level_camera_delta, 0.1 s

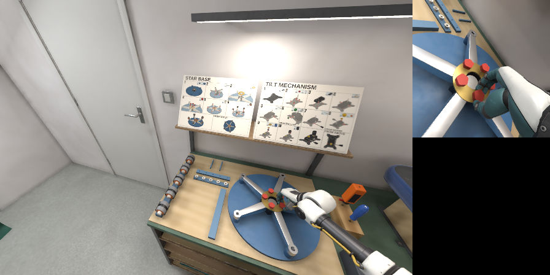R 385 703 398, -1 100 0, -19 0 98, 20, tips 15 30 124, 24 65 125, 6 65 124, -10 41 57, -22 41 52. Base. Head -13 35. Camera 817, 0 58 82, 100 0 0

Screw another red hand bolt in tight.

R498500500501538499485t504516495i498493498m500494498r499501500l500501499 B500500500
